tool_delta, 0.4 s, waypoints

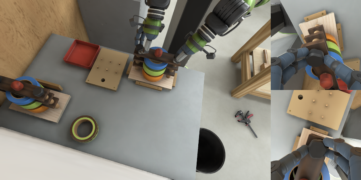R 50 511 443, -28 96 -1, -15 -3 99, 25, tips 0 -21 145, 12 21 146, -12 21 146. L 213 511 398, -20 96 20, -63 3 -78, 26, tips 0 22 145, 12 -21 146, -12 -21 146. Base. Camera 1521, 5 91 42, 100 -6 0

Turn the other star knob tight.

R499501500511500461506t500496500i500502500m500504500 L500498500490499461506t500504500i500496500m500496500 B500500500
